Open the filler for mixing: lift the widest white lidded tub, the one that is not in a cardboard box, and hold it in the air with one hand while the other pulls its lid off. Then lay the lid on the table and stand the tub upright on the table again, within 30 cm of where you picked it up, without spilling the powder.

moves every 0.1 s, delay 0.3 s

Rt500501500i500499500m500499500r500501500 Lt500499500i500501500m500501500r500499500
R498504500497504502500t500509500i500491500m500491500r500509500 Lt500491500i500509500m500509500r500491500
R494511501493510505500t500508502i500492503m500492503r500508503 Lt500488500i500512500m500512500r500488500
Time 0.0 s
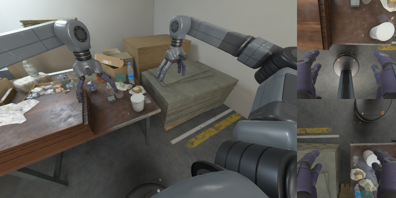C542 R541584402500600500411500454151t522413676i522587676m478587676r478413676e611539326 L437585356500600500589500545152t522588676i522412676m478412676r478588676e386534264

R491516502491513507500t500520504i500470505m500470505r500530505 Lt500494500i500502500m500502500r500498500
R491517502490514507500t500501499i500498499m500498499r500502499 Lt500489503i500517504m500517504r500483504
R491517501490514507500 Lt500502500i500503500m500503500r500497500
R491517501490514507500t500494497i500510496m500510496r500490496 Lt500501499i500501499m500501499r500499499
R491517501490514508500t500503500i500495500m500495500r500505500 Lt500502498i500496497m500496497r500504497
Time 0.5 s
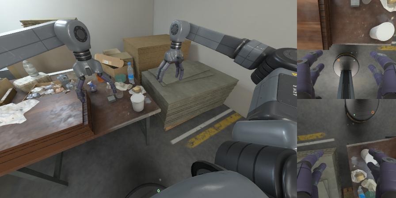C542 R537590402490599488405487471118t522429679i522566680m478566680r478434680e609540328 L437585356500600500589500545133t522575677i522423677m478423677r478577677e386534264

R492517501490514508500t500525503i500463502m500463502r500537502 Lt500483502i500523502m500523502r500477502
R492517501490514507500t500500499i500502499m500502499r500498499 Lt500498500i500501500m500501500r500499500
R491517501490514507500t500493499 Lt500503499i500494499m500494499r500506499
R491517500490515507500t500488498i500520497m500520497r500480497
R492517500490515508500t500496499
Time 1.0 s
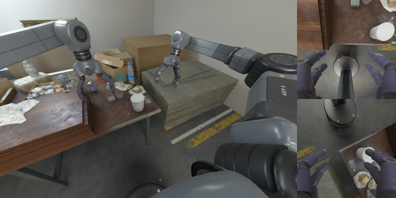C542 R532599403473593474404472502101t522436678i522556679m478556679r478444679e607545330 L437585356500600500589500546110t522567678i522438678m478438678r478562678e386534264

R492517500491514508500 L503500503500497500500
R492518501491514508500 L507500509500493500500
R492518501490514507500 L511501515500491500500
R492518501490514507500 L513502517500489500500
R492517500490514508500 L514503518500488500500
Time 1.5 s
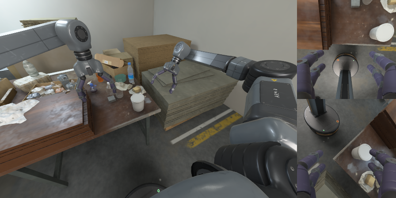C542 R526608403452582468413463533132t522424676i522576676m478576676r478424676e608551331 L438585358500600500587500550130t522574676i522426676m478426676r478574676e387534266

R492517499490515508500 L514503518500487500500
R492517499490515507500e506508495 L514504517501487500500
R492518500490514507500e506506495 L513504517501488500500
R491518500491514508500 L513505518501488500500
R491519500490514508500 L513506518500488500500
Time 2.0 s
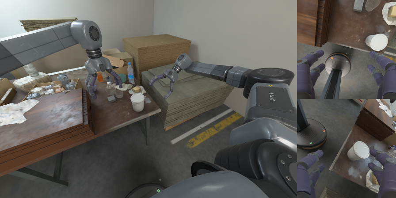C542 R521617403434568469432462562133t522424676i522576676m478576676r478424676e611556329 L446587368500600500573500568130t522574676i522426676m478426676r478575676e396534275

R492518499490515507500 L513507517500488500500
R492517499490515507500 L513508517501488500500
R492517499491514507500 L512509516501488500500
R491518499491514507500 L512509516501488500500
R491518499490515507500 L512509516501488500500
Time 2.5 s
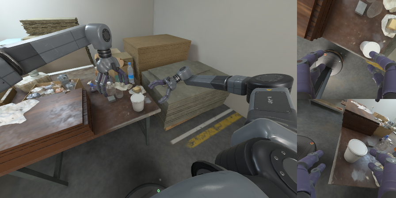C542 R516627403418553477457469585133t522424676i522576676m478576676r478424676e614560326 L453590377500600500555500583130t522574676i522426676m478426676r478575676e407536282

R492518500490515508500 L512510516500487500500
R492518499490514508500 L512510516500487500500
R491518499490514507500 L512511516501488500500
R490517499491515507500 L512511515501488501500
R490517499491515507500 L511512514501488501500
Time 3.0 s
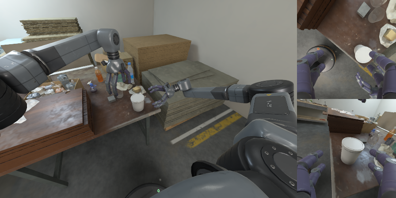C542 R511636404408538492485483597133t522424676i522576676m478576676r478424676e617565323 L459596386501600499533501594130t522574676i522426676m478426676r478575676e419539289

R490519499492513506500 L510511512501490500500
R489521500494510505500 L507509511500492500500
R491517500496506503500 L504505507500495500500
R495508499 L502502503
hold
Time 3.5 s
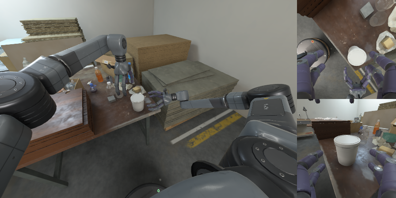C542 R505646404404527510510498600133t522424676i522576676m478576676r478424676e617569322 L465602394500600499514501599130t522574676i522426676m478425676r478575676e432544294

L500499499501500500500
hold
Rt500502500i500499500m500499500r500501500
R494502501t500507500i500495500m500495500r500505500
R483504502t500506500
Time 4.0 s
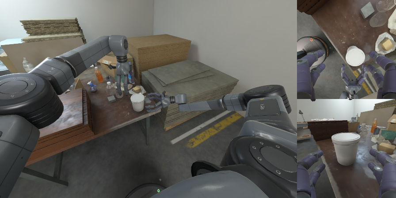C542 R504648404404526511512500599133t522424676i522576676m478576676r478424676e616569323 L466602395500600500512500599130t522574676i522426676m478425676r478575676e433544294

R474506502i500495500m500495500r500505500e486502513
R470508503i500495500m500495500r500505500
R469508504t500501500i500495500m500495500r500505500
R470508503t500502500i500495500m500495500r500505500
R475506503t500503500i500495500m500495500r500505500
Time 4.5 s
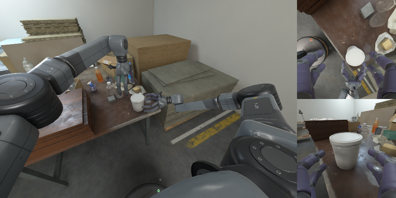C542 R494651405404526511511500599120t522430676i522569676m478569676r478431676e611571328 L466602395500600500512500599130t522574676i522426676m478426676r478575676e433544294

R481505501t500503500i500495500m500495500r500505500 L500500499
R488503501t500504500i500495500m500495500r500505500
Rt500504500i500495500m500495500r500505500
Rt500504500i500495500m500495500r500505500
Rt500504500i500495500m500495500r500505500
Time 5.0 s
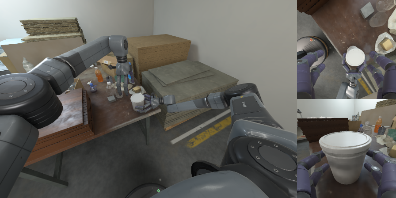C542 R482654406404526511511500599108t522434676i522562676m478562676r478438676e603575333 L466602395500600500512500599130t522574676i522426676m478426676r478575676e432544294

Rt500504500i500499500m500495500r500505500
Rt500504500m500495500r500501500
Rt500504500m500495500r500500501
Rt500500501i500498500m500499500r500502500
Rt500508500i500486500m500488500r500515500
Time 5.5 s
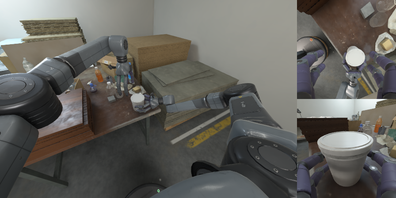C542 R482654406404526511512500599099t522441676i522559676m478555676r478442676e603575333 L465602395500600500512500599130t522574676i522426676m478426676r478575676e432544294

Rt500516500i500475499m500477498r500526498
Rt500521498i500469497m500469496r500532496
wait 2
R499495499i500471497
R499487499i500473497
R497478498
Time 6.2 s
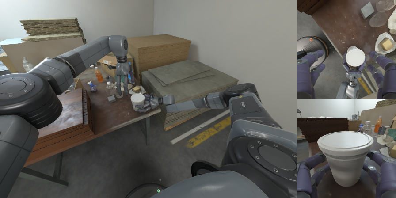C542 R482654406404526511512500599088t522446676i522554676m478551676r478447676e603575333 L466602395500600500512500599130t522574676i522426676m478426676r478575676e432544294

R495472496
R490469491
R484467487
R479471484
R477478482
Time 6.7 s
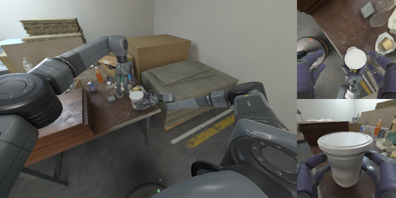C542 R479643404404526512512500599083t522448676i522551676m478548676r478449676e608570331 L466602395500600500512500599130t522574676i522426676m478426676r478575676e432544294

R479486483
R482491486
R488495490
hold
hold
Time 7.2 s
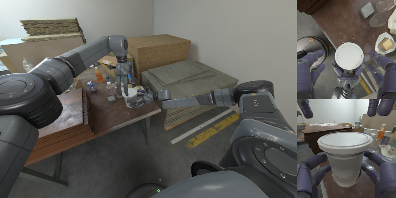C542 R468632396404526511512500599082t522449676i522550676m478547676r478449675e609569329 L466602395500600500512500599130t522574676i522426676m478425676r478575676e432544294

R500500500 L500501500t500498500
L499508500t500494500i500504500m500504500r500496500
L499516499
L498520499t500497500i500504500m500504500r500496500
L498521499t500499500i500505500m500505500r500495500
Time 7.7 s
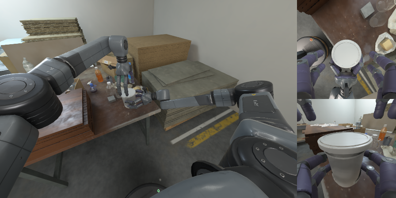C542 R467632395404526511512500599082t522449676i522550676m478547676r478449675e609569330 L465604395500600500512500599127t522572676i522426676m478426676r478574676e432545294

L499519500t500499500
L500515500t500498500i500505500m500505500r500495500
Lt500498500i500505500m500505500r500495500
L500502499t500497500i500505500m500505500r500495500
Lt500497500i500505500m500505500r500495500
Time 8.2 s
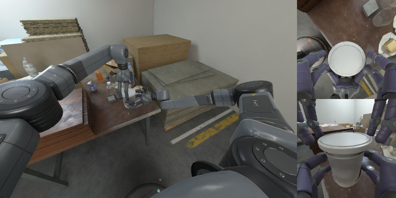C542 R467632395404526511512500599082t522449676i522550676m478547676r478449675e609569330 L465614395500600500512500599115t522568676i522433676m478433676r478567676e430549294

Lt500497500i500505500m500505500r500495500
Lt500497500i500505500m500505500r500501500
Lt500496500i500501500m500499500r500501500
Lt500496500m500499500
Lt500492500i500513500m500514500r500485500
Lt500483500i500528498m500529498r500471499
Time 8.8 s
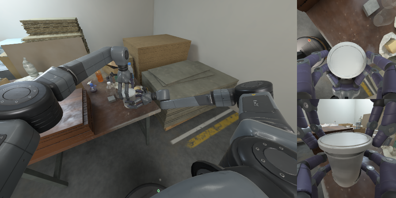C542 R467632395404526511512500599082t522449676i522550676m478547676r478449675e609569330 L465615395500600500512500599104t522562676i522439676m478438676r478564676e430549294

Lt500475499i500539495m500540495r500461496
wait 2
L500496500
L500493500
L500491500
L500489500
L500486500
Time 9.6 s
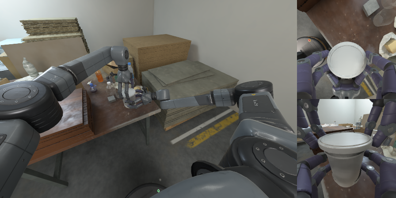C542 R467631395404526511512500599082t522449676i522550676m478547676r478449675e609569330 L465614395500600500512500599099t523561676i522443676m478441676r478562676e430549294

L501484500
L500489499
L500492499
L499495499
hold
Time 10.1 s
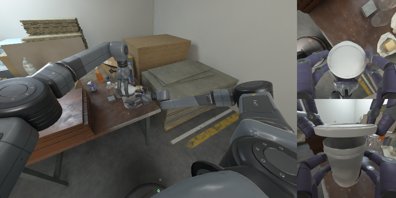C542 R467632395404526511512500599082t522449676i522550676m478547676r478449675e609569330 L465608395500600500512500599099t523561676i522443676m478441676r478562676e431547294

hold
L500500500
hold
L498499499
L489493495
L478486491
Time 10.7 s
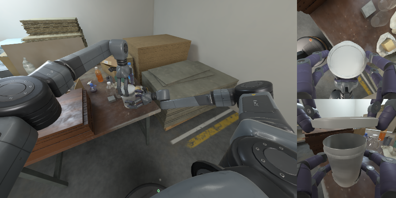C542 R467632395404526511512500599082t522449676i522550676m478547676r478449675e609569330 L465607395500600500512500599099t523561676i522443676m478441676r478562676e431546294

R499503499 L468485487
R499507499e497499503 L461489484
R500510500 L456499483e461494484
R500511500 L456509483499500500500
R500513500 L461523484
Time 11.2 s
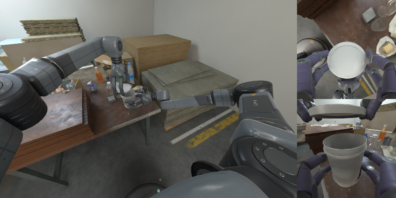C542 R467633395404526511512500599082t522449676i522550676m478547676r478449675e609569330 L454602390500600501512499599099t523561676i522443676m478441676r478562676e417542289

R500514500 L467535486
R500514500 L475542490
R500515499 L483546493
R500513500 L489549495
R501512500 L493550497
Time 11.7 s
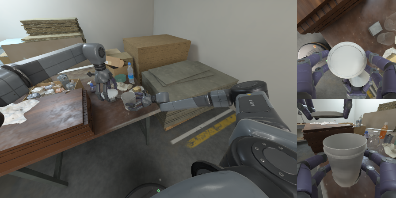C542 R467640395404526511512500599082t522449676i522550676m478547676r478449675e607571332 L434613382500600500512500599099t523561676i522443676m478441676r478562676e400546281

R500510500 L495550498
R500509500 L497550498
R500507500 L498548499i501536495m501537495r501462496
R500506500 L499545499
R500503499 L500539500i501536495m501537495r501462496
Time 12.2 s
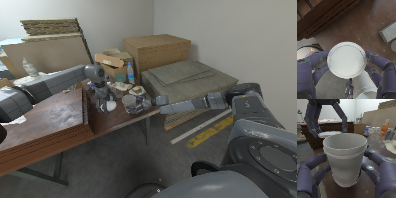C542 R467647395404526511511500599082t522449676i522550676m478547676r478449675e605574332 L429640380500600500512500599099t523561676i522443676m478441676r478562676e398558280

L500532500i501536495m501537495r501462496
L500523500i501536495m501537495r501462496
L500516499i501536495m501537495r501462496
Li501536495m501537495r501462496
L499503499i501536495m501537495r501462496
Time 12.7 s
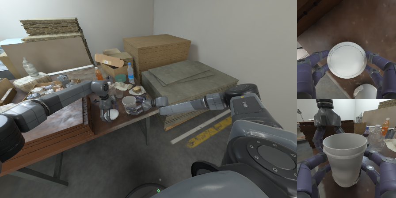C542 R467649395404526511512500599082t522449676i522550676m478547676r478449675e604574332 L428662380500600499512501599099t523561676i522443676m478441676r478562676e401568282

Li501536495m501537495r501462496
Li501536495m501537495r501462496
R500501500 Lt499482499i501528498m501528498r501471499
R500504500 Lt500494500i500509500m500510500r500490500
R499507501 Lt500501500i500499500m500499500r500501500
R499508501 Lt500502500i500498500m500498500r500502500
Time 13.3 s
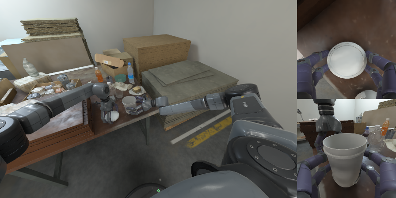C542 R467649395404526511512500599082t522449676i522550676m478547676r478449675e604575333 L428664380500600500512500599099t523561676i522443676m478441676r478562676e401569282

R500508500 Lt500502500i500497500m500497500r500502500
R501508500 Lt500503500i500496500m500496500r500503500
R500507500 Lt500511500i500485500m500487500r500512500
R499505500 Lt499511500i500481500m500483500r500515500
R499504500 Lt499506500i500482499m500484499r500514500
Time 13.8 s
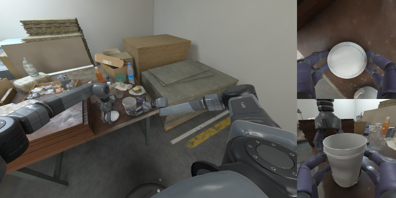C542 R467653395404526511511500599082t522449676i522550676m478547676r478449675e603576333 L428664380500600500512500599105t523564676i522441676m478439676r478565675e401569282

L500502499i500488499m500495500r500508500
Lm500502500
Li500504500m500505500r500498500
Li500505501
Rt500510500i500482498m500482497r500519499 L500500500i500507501m500503501r500495500
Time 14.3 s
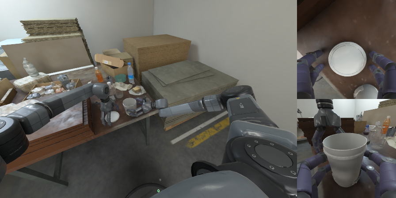C542 R467654395404525511512500599082t522449675i522550676m478547676r478449675e602577334 L428664380500600500512500599137t522574676i522419675m478422675r478582676e401569282

Rt500503500i500494500m500494499r500507500 L500494500r500494500
Rt500499500i500501500m500501500r500499500 L500485500t500496501i500510502m500510502r500491502
Rt500498500i500502500m500502500r500498500 L500475500t500486502i500523502m500525502r500478503
Rt500498500i500502500m500503500r500498500 L500468500t500501500i500499500m500498500r500499500
Rt500497500i500503500m500503500r500497500 L500462500t500505499r500506499e495479498
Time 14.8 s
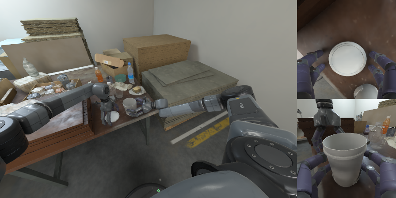C542 R467655395404525511512500599084t522448676i522551676m478548676r478448676e602577333 L428663380500600500512500599130t522574676i522426676m478426676r478575676e400568281

Rt500489500i500511500m500515500r500489500 L500458500i500488498m500486498e496477498
Rt500481500i500522500m500522500r500480500 L500455500
Rt500480500i500522500m500524500r500479500 L500454500r500501499
Ri500513500m500515500r500487500 L500455500
R502500500 L500455500
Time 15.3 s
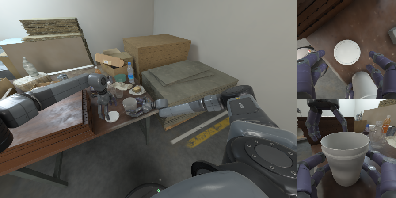C542 R467655395404526511512500599103t522438676i522560676m478559676r478439676e602577333 L428643380500600500512500599128t522574676i522427676m478427676r478573677e397557280

R508498499t500499500 L500458500
R516495498 L500461500
R524492497 L500466499
R530489496 L501473499
R534485496 L500485500
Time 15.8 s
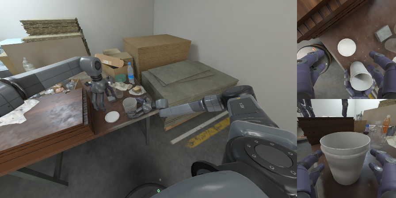C542 R469654394404526511512500599137t522422676i522578676m478579676r478422676e605576332 L428619380500600500512500599129t522574676i522426676m478426676r478573676e397547278

R536482495
R535480495
R531478496
R525479497
R518482498
